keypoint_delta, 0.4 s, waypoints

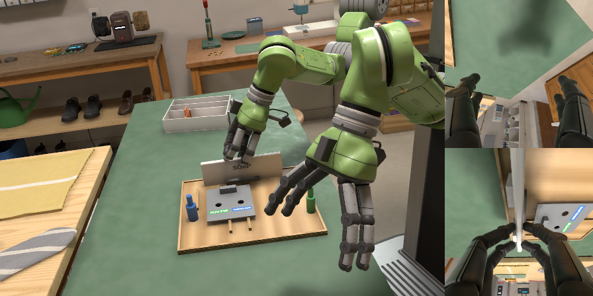R -31 470 852, -46 89 -2, 6 0 -100, 9, tips 18 -11 147, 18 13 147, -18 11 147, -18 -14 146. L 80 383 450, -42 87 -27, 54 0 -84, 126, tips 18 74 147, 18 -74 146, -18 -74 146, -18 74 147. Base. Camera 551, -6 46 88, 99 13 0

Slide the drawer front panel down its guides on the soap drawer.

R500500500500500505500500496t501499500i500499499m500494500r500507500 L500500500500500500500500500m500500500r500500499 B500500500
